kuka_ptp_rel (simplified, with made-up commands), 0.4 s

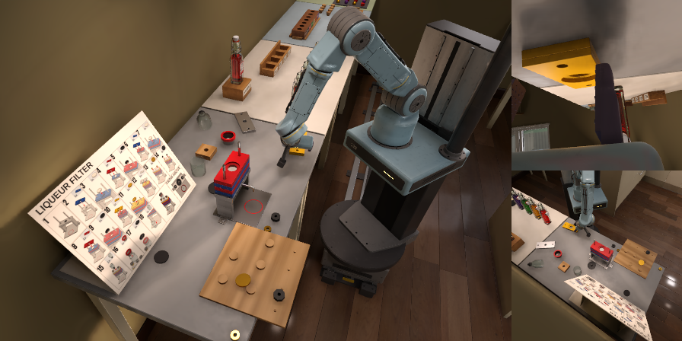R joints 1 43 -9 121 -49 47 141, 420 -142 884, -35 -43 -83, 78 -63 0, 67. Torso joints 559. Base. Camera 1024 636 1689, -37 -62 -69, -87 50 1

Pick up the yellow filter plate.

PTP_REL {A1 0.87, A2 1.85, A3 0.20, A4 0.63, A5 -1.53, A6 -2.55, A7 2.98}
